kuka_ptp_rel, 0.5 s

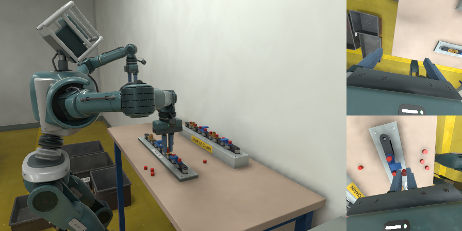R joints 112 65 -115 122 -85 81 -37, 377 -269 940, 0 0 -100, -100 -3 0, 14. L joints 128 64 -104 96 109 -108 32, 421 365 1129, 0 0 -100, 0 -100 0, 110. Torso joints 372. Base. Camera 3 -1126 1316, 41 88 -25, 91 -42 0

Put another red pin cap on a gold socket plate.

R: PTP_REL {A1 -4.14, A2 -13.61, A3 2.29, A4 -7.29, A5 1.38, A6 -2.94, A7 7.14}
R: GRIP(0.5)
L: PTP_REL {A1 -0.06, A2 0.07, A3 -0.03, A4 0.15, A5 -0.04, A6 0.11, A7 0.06}
SET_torso({t1 1.0})
